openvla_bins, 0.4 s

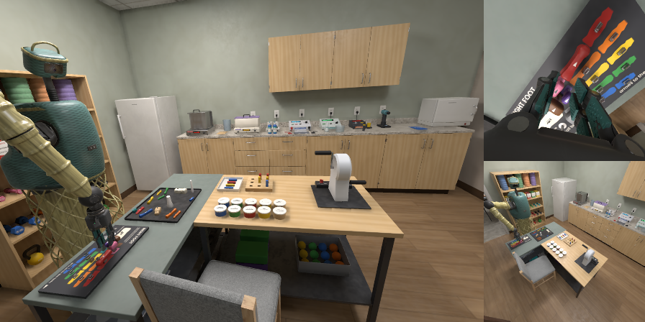R -630 370 942, 6 94 33, -97 14 -21, 32. Base. Camera 712, -6 -94 -33

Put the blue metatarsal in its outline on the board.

129 115 161 124 73 108 72 128 128 128
